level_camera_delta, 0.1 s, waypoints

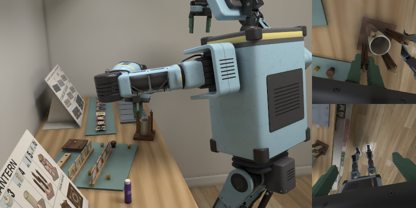R 229 87 1487, 0 100 0, 80 0 60, 110. L -79 461 1213, 0 100 0, 99 0 -11, 13. Base. Camera 578, 0 31 95, 100 -1 0

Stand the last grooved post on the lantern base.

R500499500502500501500 L500508500500500500487 B500500500
